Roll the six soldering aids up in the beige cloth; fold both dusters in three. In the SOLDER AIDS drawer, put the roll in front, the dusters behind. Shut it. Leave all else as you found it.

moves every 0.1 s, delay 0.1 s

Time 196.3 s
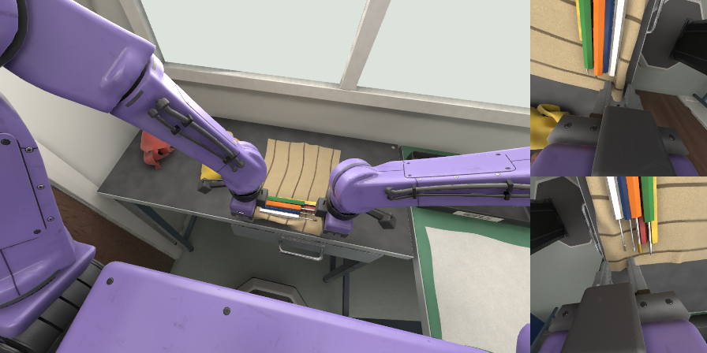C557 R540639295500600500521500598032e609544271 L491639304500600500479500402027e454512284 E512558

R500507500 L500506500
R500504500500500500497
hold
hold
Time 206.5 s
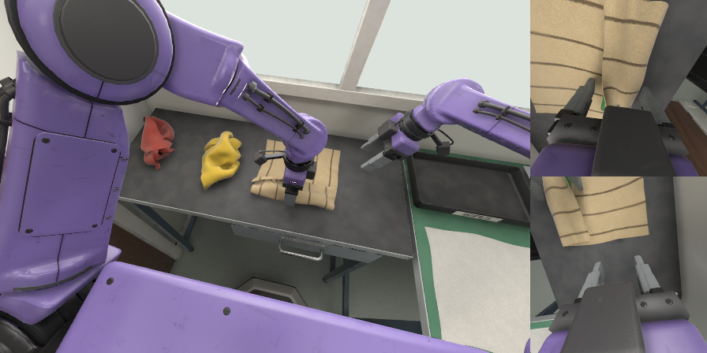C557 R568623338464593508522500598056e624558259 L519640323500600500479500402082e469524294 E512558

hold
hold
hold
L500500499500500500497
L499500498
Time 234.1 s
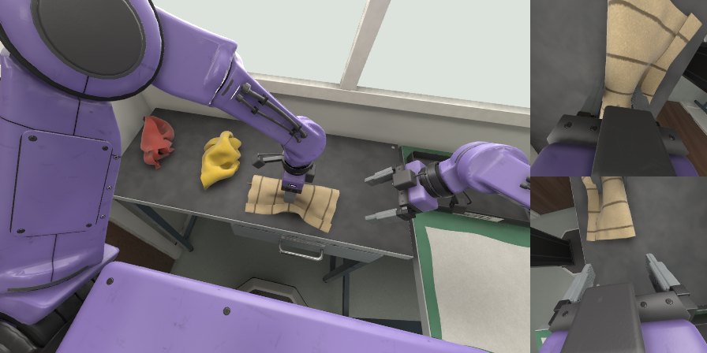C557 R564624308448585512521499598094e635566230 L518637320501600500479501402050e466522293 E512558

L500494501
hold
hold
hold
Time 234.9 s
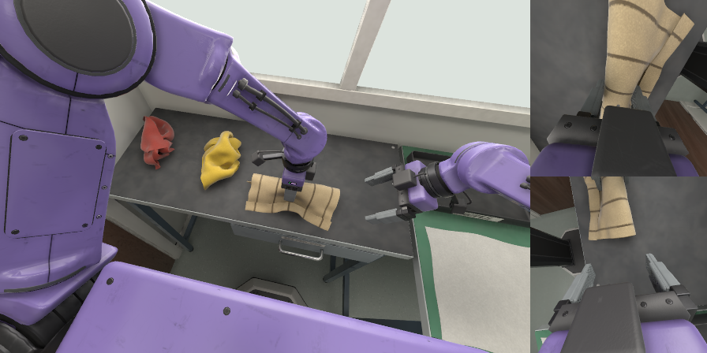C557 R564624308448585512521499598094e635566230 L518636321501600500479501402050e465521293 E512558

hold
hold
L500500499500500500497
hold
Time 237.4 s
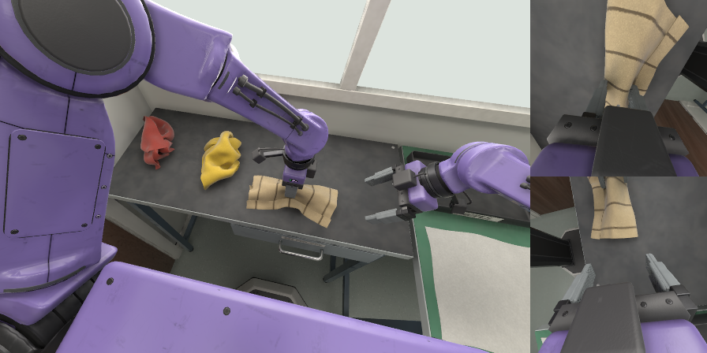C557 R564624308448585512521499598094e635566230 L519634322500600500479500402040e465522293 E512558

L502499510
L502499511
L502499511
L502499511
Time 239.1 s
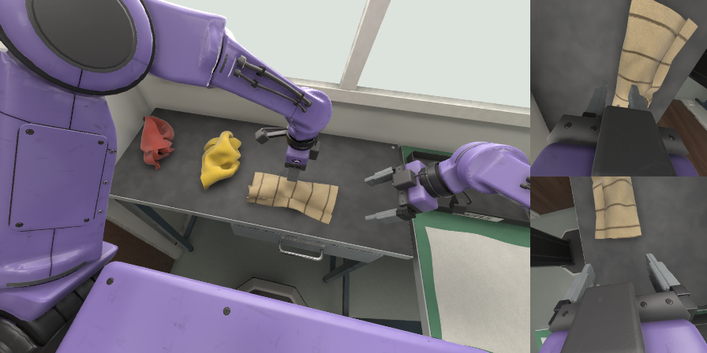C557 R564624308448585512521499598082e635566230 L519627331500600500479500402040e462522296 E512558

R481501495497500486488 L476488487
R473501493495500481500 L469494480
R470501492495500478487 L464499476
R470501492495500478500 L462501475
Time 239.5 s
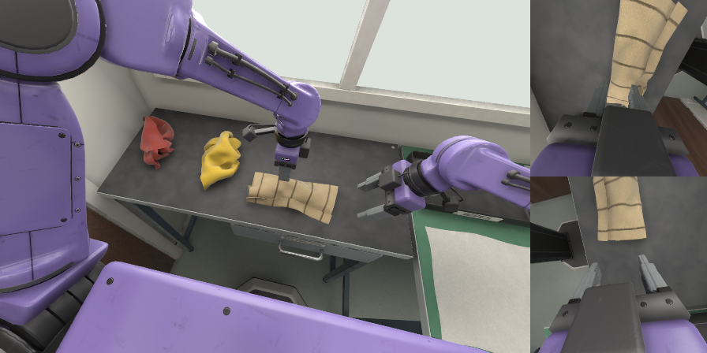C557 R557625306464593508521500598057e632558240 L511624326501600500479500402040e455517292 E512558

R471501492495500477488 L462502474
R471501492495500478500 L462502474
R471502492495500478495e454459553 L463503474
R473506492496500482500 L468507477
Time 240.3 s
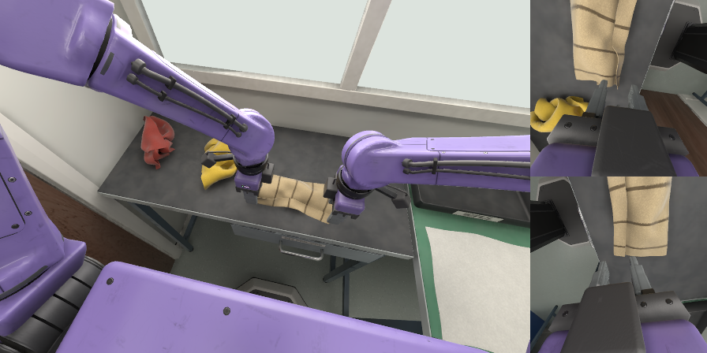C557 R541630301500600500521500598040e609538267 L493630313501600500479500402040e446511285 E512558

hold
hold
hold
hold
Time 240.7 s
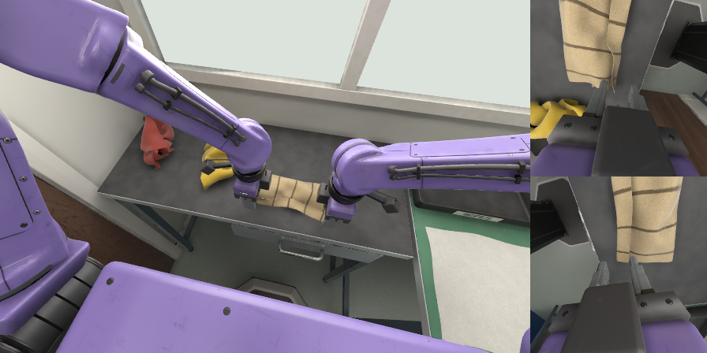C557 R540632300500600500521500598040e608539269 L492632312500600500479500402040e447511285 E512558

hold
R500505501502500500497 L500505502502500500495
R500510502503500500500 L499511503503500500490
R500515503504500500497 L499515504504500500500
R500517504504500500500 L499517504504500499500
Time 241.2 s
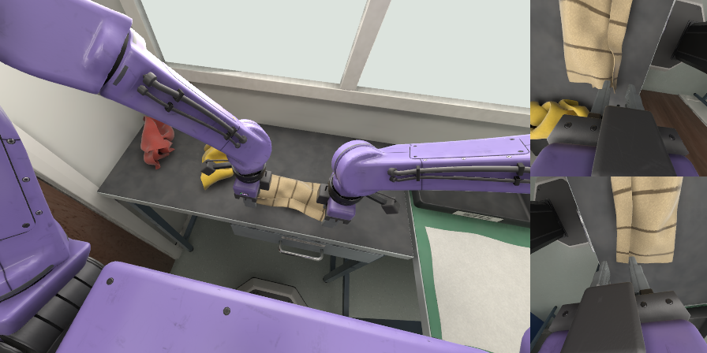C557 R540634300500600502521498598034e608540270 L492634312500600501479501402030e450512286 E512558

R500516504 L500515504504500499500
R500514502 L499514502
R500512501501500500500e499508506 L499511501
R500511500 L500510500
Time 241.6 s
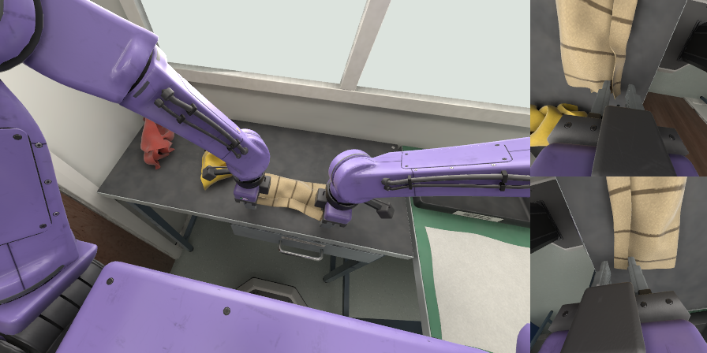C557 R540639301500600504521496598034e607541272 L492639313501600505479505402030e454513286 E512558

R500508500501500500500 L500507500
hold
R500502500
hold
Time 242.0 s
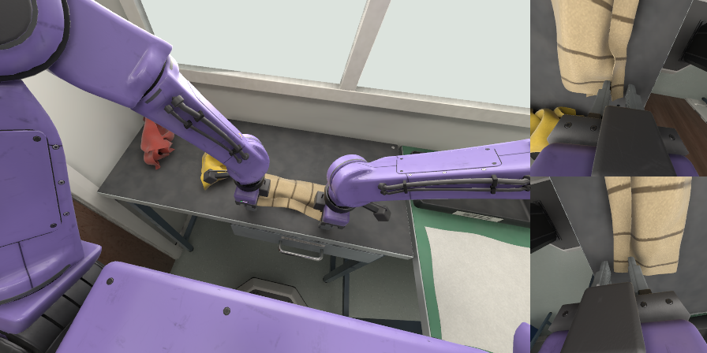C557 R540641302500600505521495598034e607543273 L492641313501600505479506402030e456514287 E512558

hold
R500501501500500500495 L500501501500500500496
R501501502500500500490 L500501502500500500491
R501501504 L501501503
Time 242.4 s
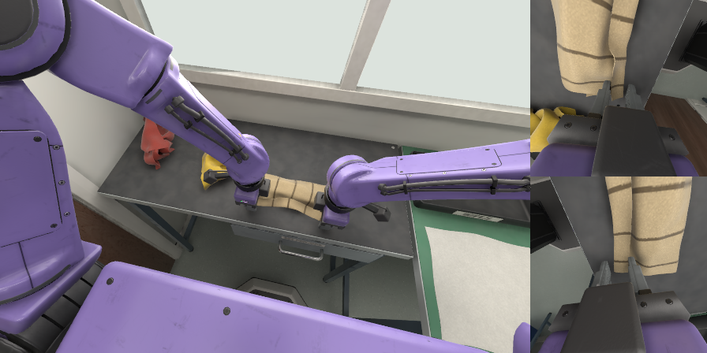C557 R540641302500600506521494598024e607543273 L492641314501600506479506402021e456514287 E512558

R501501504500500500494 L501500503500500500494
R501501504 L501500504
R501501504499500500495 L501500504500500500497
R501501504 L501501504
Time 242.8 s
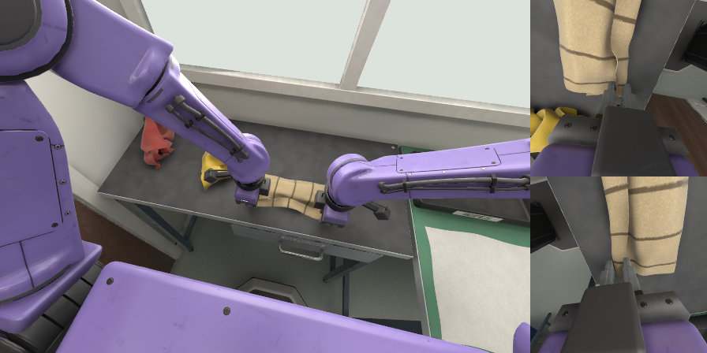C557 R540641303500600506521494598014e607543273 L492641315501600506479506402012e456514288 E512558

R501501504500500500495 L501501504500500500497
R501501505
R501501505500500500497 L501500504500500500497
R501501505 L501501504
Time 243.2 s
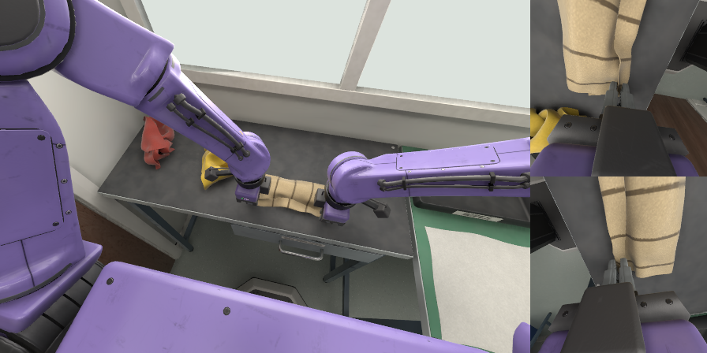C557 R541641304500600506521495598003e607543273 L493641316501600506479506402002e456514288 E512558

R501501505 L501501504500500500495
R501501505 L501501504
R502501505 L501501504
hold
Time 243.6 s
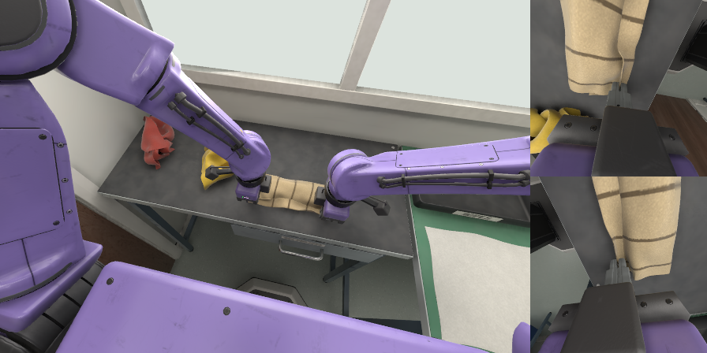C557 R541641305500600505521495598003e607543273 L493641317501600506479506402002e455515289 E512558

hold
hold
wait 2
R501497502 L500496502499500501500
R501493503499500500500 L500492502498500501500
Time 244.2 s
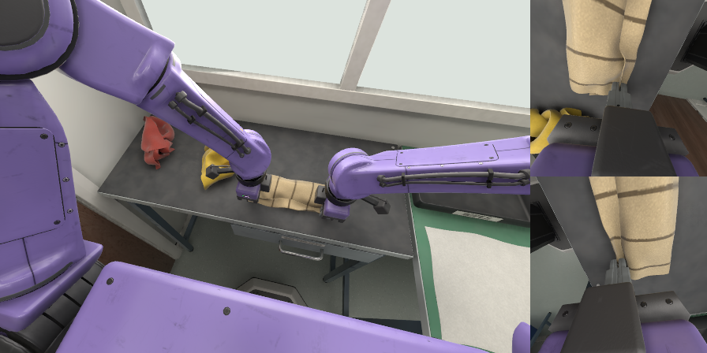C557 R541641305500600505521495598003e607543273 L493641317501600506479506402002e455515289 E512558

R501490503 L500487502497500501500
R500488503498500500500 L500486501
R500487502498500500500 L500485500497500500500
R500487502498500500500 L500485500
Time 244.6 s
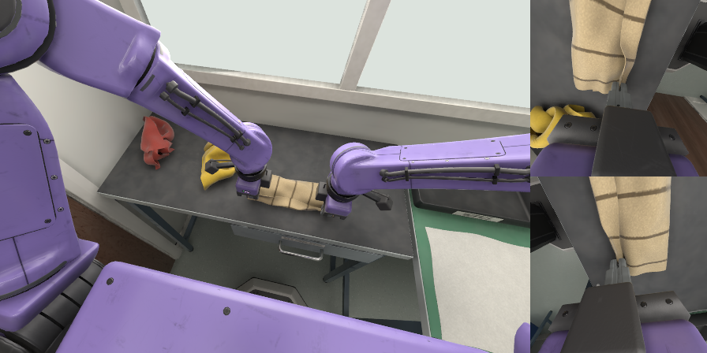C557 R541638306500600503521497598003e607542272 L493637317500600503479503402002e451514288 E512558

R501487503497500500500e501498497 L501486501497500501500
R501488504e501499498 L501486503497500501500
R501487505496500500500e501500499 L501486504496500501500
R502487506496500500500 L501485505495500501500
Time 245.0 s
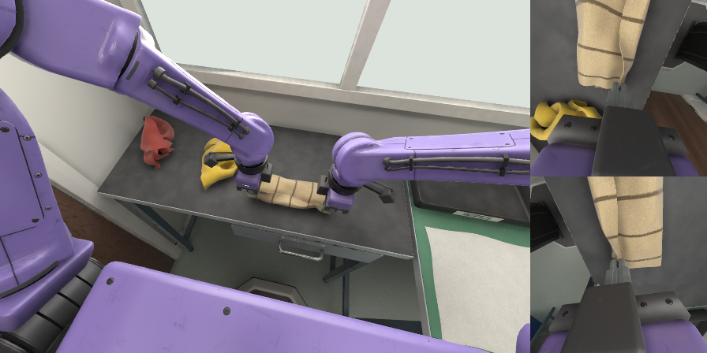C557 R541633307500600501521499598003e607541271 L493632318500600500479500402002e447513288 E512558

R502487507494500501500 L501485506494500501500
R502488508494500501500 L502485507494500501500
R502488508494500502500 L502485507494500501500
R502488509494500502500 L502485508494500502500
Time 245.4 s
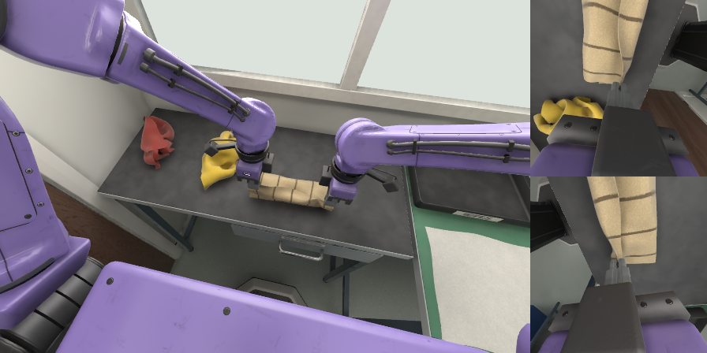C557 R542629310499600494521507598003e607541271 L494627320499600493479493403002e444514290 E512558

R502488509494500502500 L502485508494500502500
R502488509494500501500 L502486508494500502500
R502489509494500501500 L502486508494500501500
R502489509494500501500 L502486508494500501500
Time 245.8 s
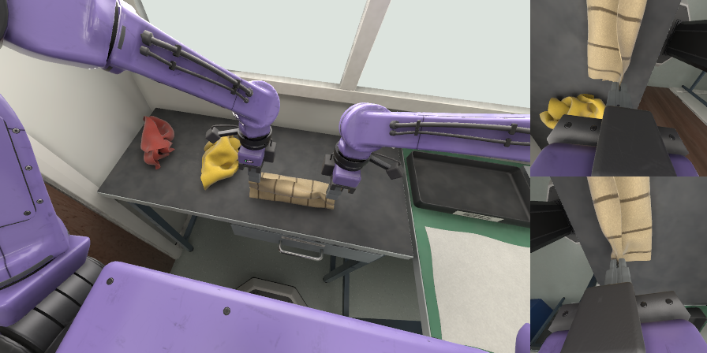C557 R543626313497599488521512597003e606541272 L494623322497599487479487403002e442515291 E512558

R502488509494500501500 L503485508494500501500
R502488509495500501500 L503485508494500501500
R502488509495500501500 L503486508494500502500
R502488509495500501500 L502486508494500501500
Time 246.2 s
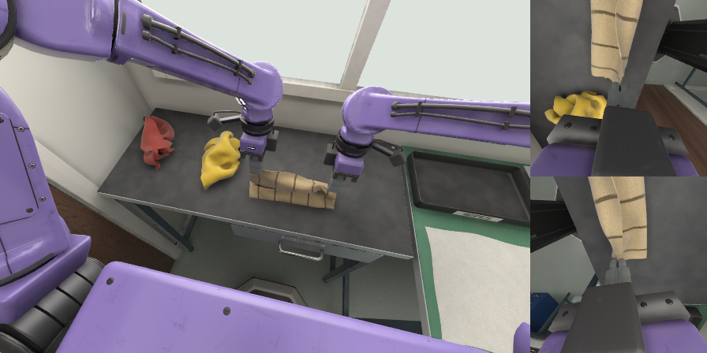C557 R543621316496598481521519596003e605541273 L495617325496598480479480404002e442517293 E512558

R502488509494500501500 L502486508494500502500
R502489508494500501500 L502486508494500501500
R502492506 L501490506
R501496503498500501500 L501494503
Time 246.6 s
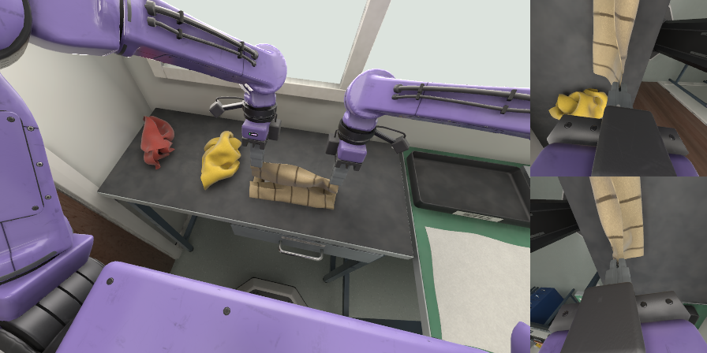C557 R544618318495597475520525595003e603540274 L496613328495597475479474406002e443518295 E512558

hold
hold
hold
hold
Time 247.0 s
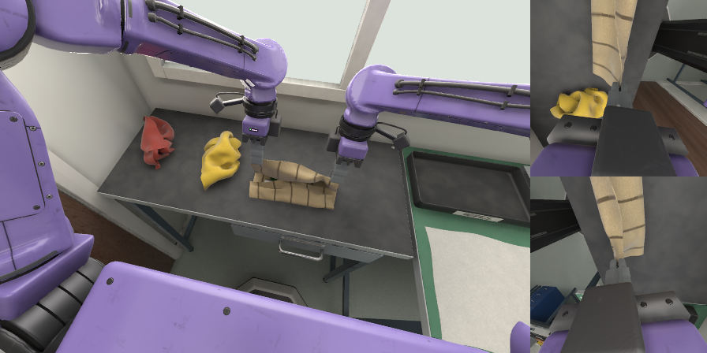C557 R544618318495597475520525595003e603540274 L496613328495597475479474406002e442518295 E512558

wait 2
R499499496499500500500 L499500496499500501500
R498499492 L498500491
R498499489498500500500 L497501488
R497499487e504501497 L496500486499500500500
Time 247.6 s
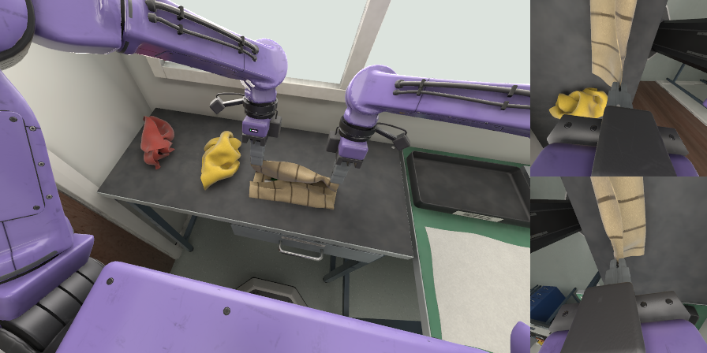C557 R544618317495597475520526594003e603540274 L495613326494596474480473406002e442518294 E512558

R497499487498500500500 L496500486498500500500
R496499487498500501500 L496500486
R497499487 L496501486498500501500
R497499487498500501500 L496501486498500501500
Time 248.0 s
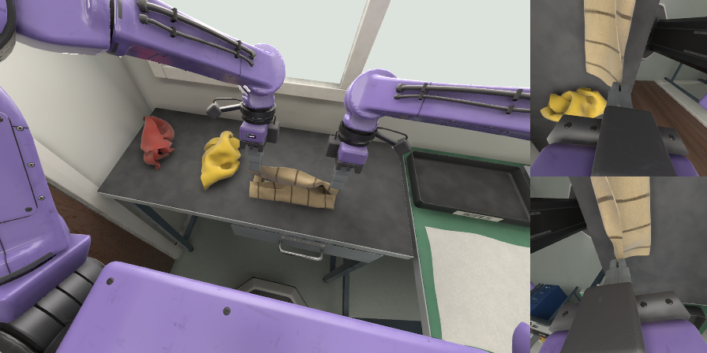C557 R543618313495596473520528594003e605540273 L494613322494596473480472406002e441516293 E512558

R497499486498500500500 L496501485498500501500
R496499487497500500500 L496500486
R496499487 L496500486498500500500
R497499488498500500500 L497500487498500500500
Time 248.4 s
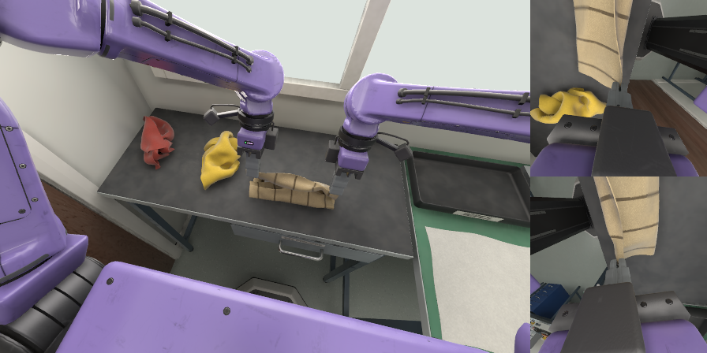C557 R542617308494595470520530593003e605539272 L493613317493595471480470407002e440515291 E512558

R498499491 L498500490
hold
hold
hold
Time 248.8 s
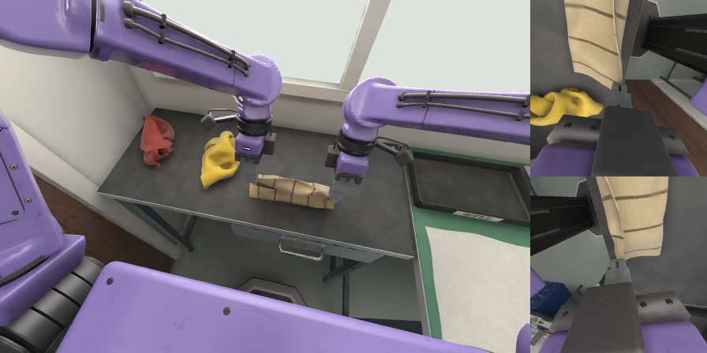C557 R541617306494595470520531593003e605539271 L492613315493595470480469407002e439515291 E512558

hold
R499499496499500501500 L499499496499500500500
R498498492498500501500 L498498493498500501500
R497498489 L497497489
R497497488498500501500 L497497488497500501500
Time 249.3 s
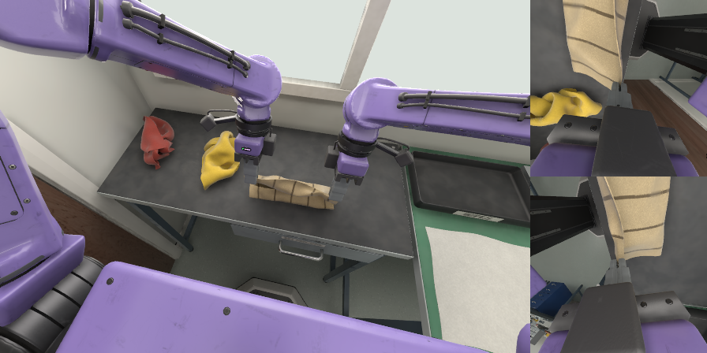C557 R541617305493595469520532593003e606538271 L492613313493595469480468407002e438514290 E512558

R497497488498500501500 L497497488
R497497488497500501500 L498497489497500500500
R497497488497500501500 L498497489497500500500
R498497488497500501500 L498497489497500501500
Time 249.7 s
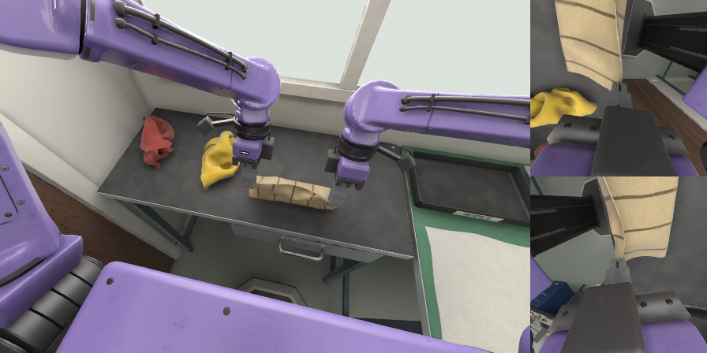C557 R540616301492594466520534592003e606538270 L491612310492594466480466408002e437514289 E512558

R498497488497500501500 L497497488497500501500
R498497489e503501498 L497497488
R498498492e503502499 L498498491498500500500
R498498495499500500500
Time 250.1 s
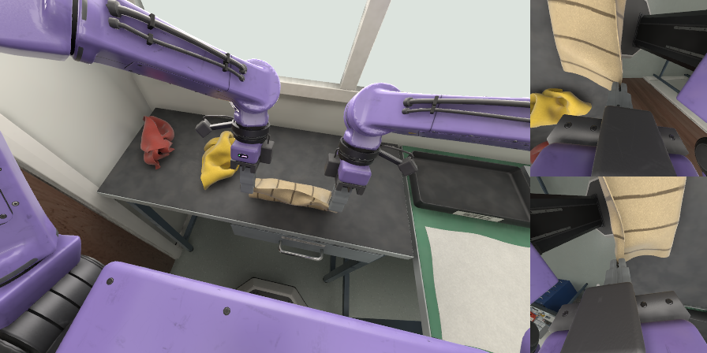C557 R539615297492593464520537591003e607538269 L490611306492593464480463409002e436513288 E512558

R499499498
hold
hold
R500500500
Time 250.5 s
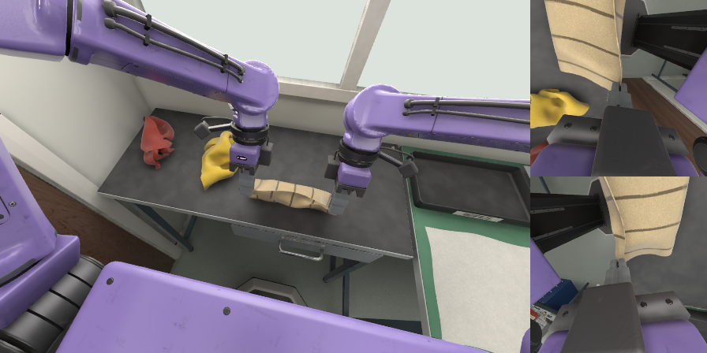C557 R539615297492593463520538591003e607538269 L490611305492593463480462409002e436513288 E512558

hold
R499504498502500500500 L499504497502500500500
R499508495504500499500 L498509493504500499500
R498511492506500499500 L497513490506500499500
R498512491507500498500 L497515488507500498500e496497494
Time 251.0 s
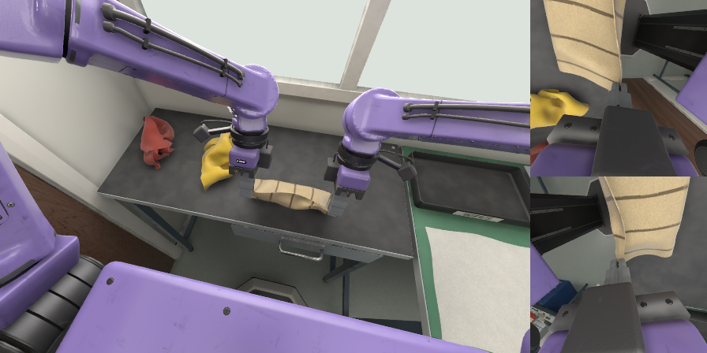C557 R539617295492594466520535592003e608538268 L490613304493594466480465408002e436512287 E512558

R498513491507500498500 L497516488507500498500
R498514492507500498500 L497517489507500498500
R499515493507500498500 L497517490507500499500
R499515493507500498500 L498518491507500499500
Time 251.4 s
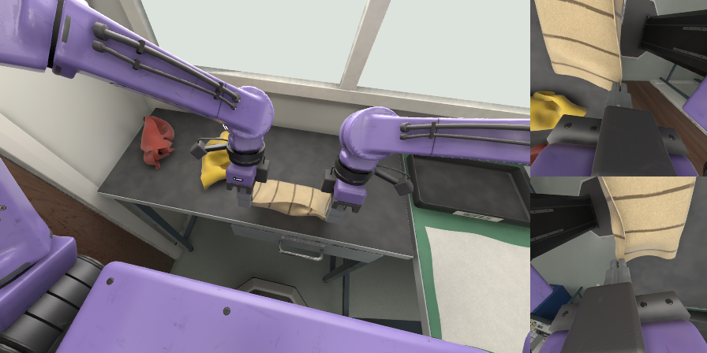C557 R538621293494596474521527594003e609538267 L489619300494596474480473406002e436511285 E512558

R499516493507500498500 L498518491507500499500
R499516494507500499500 L498518492507500498500
R499516495507500499500 L498519494507500498500
R499516496508500499500 L498519495507500498500
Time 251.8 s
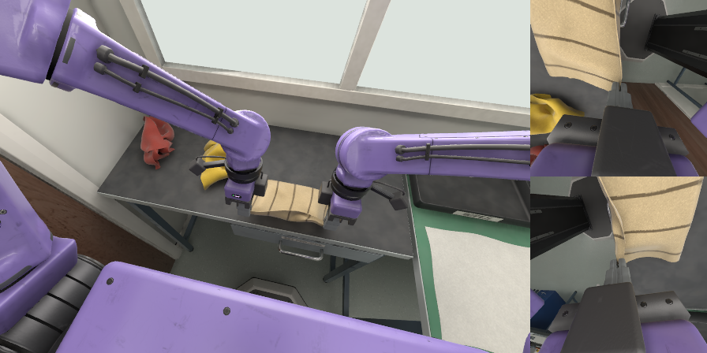C557 R538626291496598481521519596003e609538267 L489625298496598481479481404002e438510283 E512558

R499516496508500498500e499502502 L499520496507500498500
R499516497508500498500 L500520496508500498500
R499516498507500498500 L500520497508500498500
R500517499507500499500 L500519499508500498500
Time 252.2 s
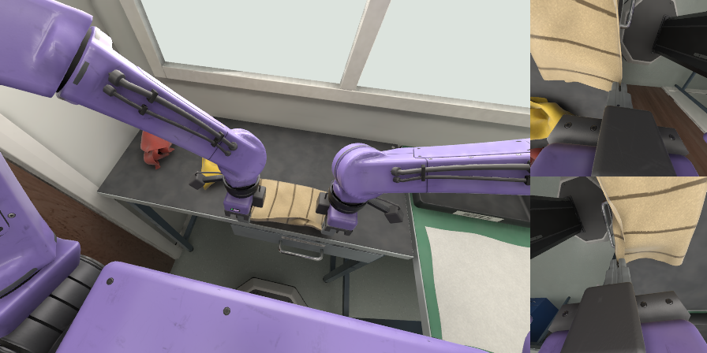C557 R538631290498599489521511597003e608538268 L488631297497599489479489403002e443509282 E512558

R500516500506500499500 L500518500507500498500
R500516500506500499500 L500516501506500498500
R500514502506500499500 L500515501506500499500
R500514502506499499500 L500514502505500499500
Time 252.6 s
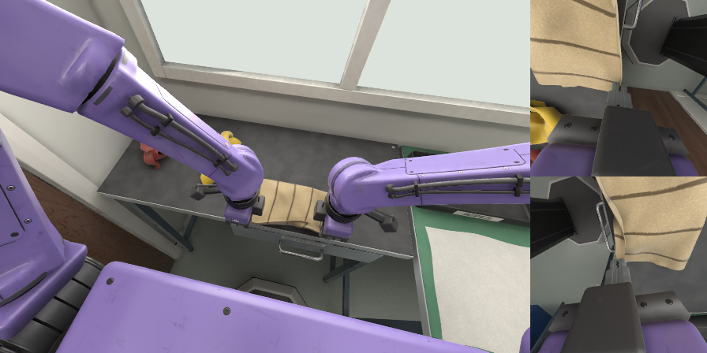C557 R538636290499600496522504598003e606538270 L488636297499600496479496402002e449509281 E512558

R501510502 L500510502504500499500
R500506501
hold
hold
